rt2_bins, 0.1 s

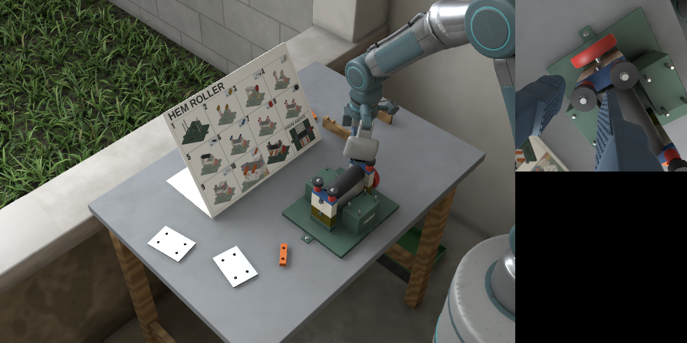R 523 -3 162, 1 0 -100, -73 68 -1, 35. Base. Camera -177 817 1189, 56 -42 -72, -62 -78 -3

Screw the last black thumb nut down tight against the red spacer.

0 127 126 128 128 128 174 155 128 128 128
